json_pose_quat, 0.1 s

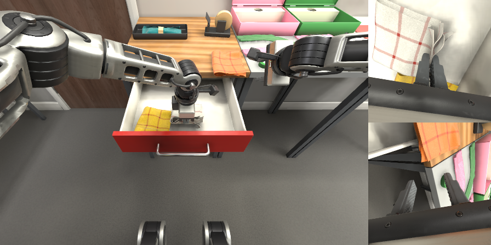R 581 -251 858, 74 1 -67, 67 1 74, 51. L 490 -7 712, 12 0 -99, -99 -1 -12, 4. Base. Head 0 52. Camera 115 0 1172, 62 0 -79, 0 -100 0
{"right": {"position": [0.581, -0.251, 0.858], "rotation": [0.286, 0.642, 0.649, 0.290], "gripper": 0.051}, "left": {"position": [0.490, -0.007, 0.712], "rotation": [0.044, -0.709, 0.703, -0.042], "gripper": 0.004}, "base": [0.000, 0.000, 0.000], "head": [0.000, 0.908]}

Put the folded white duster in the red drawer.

{"right": {"position": [0.581, -0.251, 0.857]}, "left": {"position": [0.488, -0.007, 0.713], "rotation": [0.039, -0.709, 0.703, -0.037], "gripper": 0.044}}
